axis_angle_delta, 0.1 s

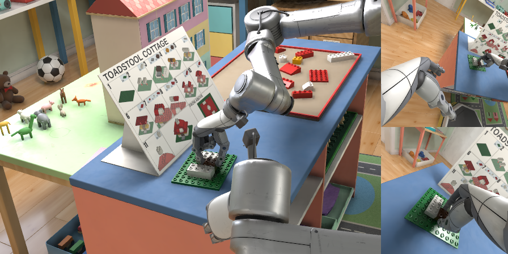R 638 -96 32, 0 0 -100, 91 -41 0, 13, tips 15 31 134, 16 72 135, 7 49 67, -11 47 60. L 603 299 176, -53 -63 -57, -83 25 50, 104, tips 9 10 133, 25 -112 135, 6 -113 135, -11 -113 131. Base. Camera 719 974 716, -3 -88 -48, -100 7 -7

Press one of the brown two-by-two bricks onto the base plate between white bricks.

right position: 0.0 0.0 -1.0; rotation: -0.16 0.97 0.16 0.2; gripper: 0.0; thumb: 0.7 2.9 -1.1; index: 0.5 -3.0 -1.2; middle: 0.0 -0.1 0.1; ring: 0.0 -0.1 0.0
left position: 0.0 0.0 0.0; rotation: -0.35 0.94 -0.03 0.1
base: 0.0 0.0 0.0
